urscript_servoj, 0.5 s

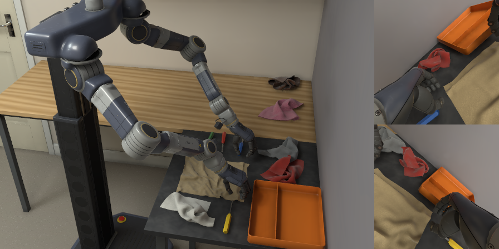R joints 24 61 -115 64 25 -34 76, 573 -77 47, 2 4 -100, 98 18 3, 25, tips 16 28 124, 21 67 125, 4 69 125, -13 69 122, -28 71 109. L joints 42 60 -117 72 21 -33 74, 557 174 48, 3 -4 -100, -100 8 -3, 26, tips 15 -27 124, 21 -67 125, 4 -68 125, -12 -69 122, -28 -71 109. Torso joints 706. Base. Camera 761 -1295 1129, -25 81 -54, 96 29 -1
servoj([0.4204, 1.0628, -2.0036, 1.1230, 0.4342, -0.5977, 1.3277]) # right
rq_move(189) # right
set_thumb([0.016, 0.028, 0.124]) # right
set_index([0.021, 0.067, 0.125]) # right
set_middle([0.004, 0.069, 0.125]) # right
set_ring([-0.013, 0.069, 0.122]) # right
set_little([-0.028, 0.071, 0.109]) # right
servoj([0.7293, 1.0478, -2.0497, 1.2548, 0.3599, -0.5808, 1.2899]) # left
rq_move(186) # left
set_thumb([0.015, -0.027, 0.124]) # left
set_index([0.021, -0.067, 0.125]) # left
set_middle([0.004, -0.068, 0.125]) # left
set_ring([-0.012, -0.069, 0.122]) # left
set_little([-0.028, -0.071, 0.109]) # left
set_torso([0.706])
set_base([0.000, 0.000, 0.0000])

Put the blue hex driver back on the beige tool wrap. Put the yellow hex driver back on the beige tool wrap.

servoj([0.5661, 1.0666, -2.0377, 1.1901, 0.3766, -0.6298, 1.3651]) # right
rq_move(179) # right
set_thumb([0.015, 0.025, 0.124]) # right
set_index([0.021, 0.069, 0.125]) # right
set_middle([0.004, 0.069, 0.126]) # right
set_ring([-0.013, 0.068, 0.122]) # right
servoj([0.8488, 1.0445, -2.0756, 1.3162, 0.3024, -0.6264, 1.3177]) # left
rq_move(181) # left
set_thumb([0.015, -0.025, 0.125]) # left
set_index([0.021, -0.068, 0.125]) # left
set_middle([0.004, -0.069, 0.125]) # left
set_base([0.000, 0.000, -0.0001])
